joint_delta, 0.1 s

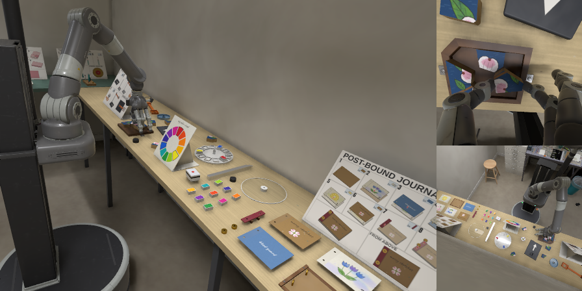R joints -60 29 -22 110 -2 52 97, 444 331 50, 2 -4 -100, 20 -98 4, 52, tips 0 -39 176, 30 94 177, 0 36 178, -30 98 176. Torso joints 657. Base. Camera 49 -1183 625, 49 77 -40, 86 -49 12

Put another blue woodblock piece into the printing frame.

R500506502500505493502485t500510498i500500500m500486497r500500500 B500500500
